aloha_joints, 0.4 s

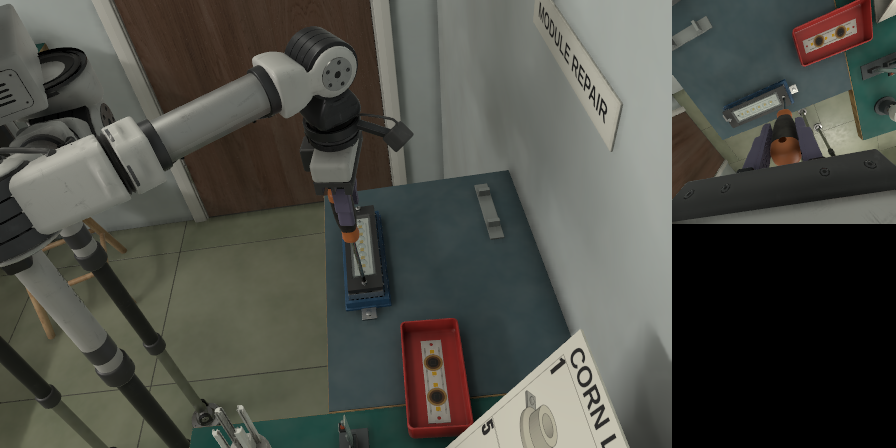R joints 105 109 -81 111 -69 91 42, 547 -320 211, 0 1 -100, -56 -83 0, 31. Torso joints 672. Camera 358 -880 759, 20 69 -70, 89 -43 -16
[1.831, 1.907, -1.421, 1.933, -1.198, 1.588, 0.725, 0.29, 0.672]

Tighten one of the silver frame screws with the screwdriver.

[1.824, 1.912, -1.431, 1.932, -1.197, 1.582, 1.679, 0.20, 0.672]
